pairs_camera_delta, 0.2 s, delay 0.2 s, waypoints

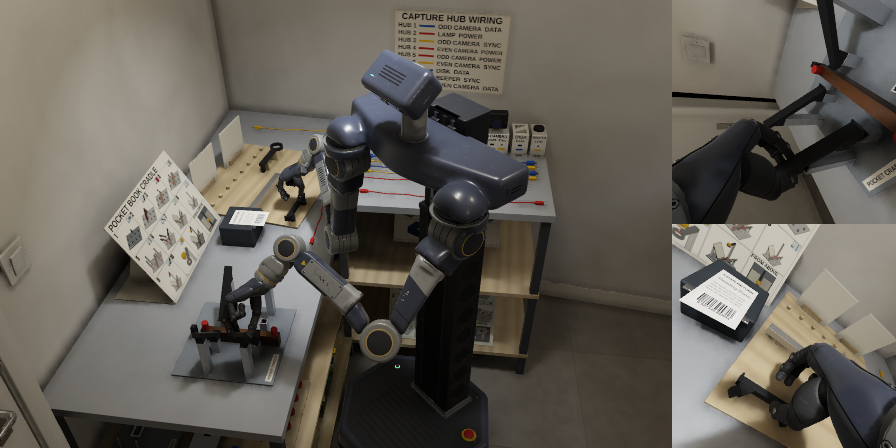R -146 -91 2133, 5 80 60, -94 -16 30, 29, tips 15 25 125, 23 68 126, 6 68 125, -10 41 66, -21 39 59. L -224 260 1528, -3 100 -1, 98 3 -18, 15, tips 16 -31 125, 25 -61 126, 6 -61 126, -10 -43 56, -22 -41 51. Base. Camera 1260, -5 -80 -60

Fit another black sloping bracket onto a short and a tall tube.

R: position x=+0 y=+0 z=+0 rotation rx=+0.0 ry=-0.5 rz=-0.2 thumb thumb_x=+0 thumb_y=+1 thumb_z=-1 ring ring_x=+0 ring_y=+0 ring_z=+0 little little_x=+0 little_y=+0 little_z=+0 | L: position x=+0 y=+5 z=+4 rotation rx=-0.5 ry=+0.3 rz=+0.5 grip=-14 thumb thumb_x=+3 thumb_y=-20 thumb_z=-6 index index_x=-3 index_y=+14 index_z=-5 middle middle_x=+0 middle_y=+6 middle_z=-3 ring ring_x=+0 ring_y=+0 ring_z=+1 little little_x=+1 little_y=+1 little_z=+1 | base forward=+0 left=+0 turn_left=+0.0
